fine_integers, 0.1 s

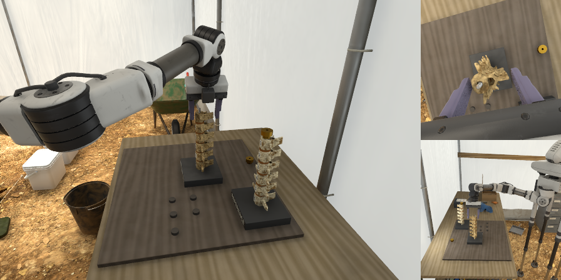R 807 -211 222, 20 28 -94, 81 -59 0, 64. Base. Camera 293 -732 502, 64 62 -45, 70 -72 0
80673,-21077,22187,-26272,-13415,-4681,6390,0,0,0

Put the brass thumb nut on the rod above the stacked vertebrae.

80516,-21330,22643,-26278,-13420,-4678,6390,7,5,0
